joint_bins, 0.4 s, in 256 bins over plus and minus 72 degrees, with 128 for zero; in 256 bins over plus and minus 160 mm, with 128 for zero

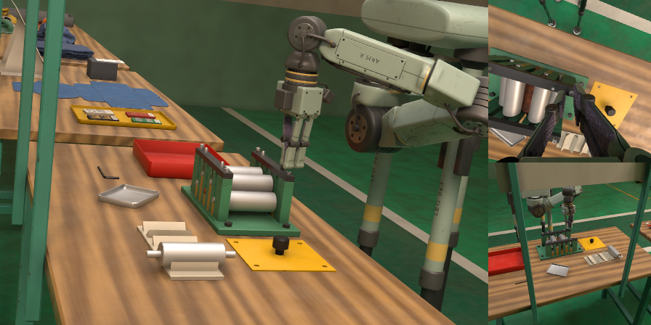R joints -97 106 61 127 59 102 128, 510 152 145, 0 0 -100, -23 97 0, 14. Torso joints 618. Base. Camera 1220 1562 474, -39 -90 -22, -92 37 13

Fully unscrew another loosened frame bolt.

131 119 127 130 134 133 179 29 128 128 128 128
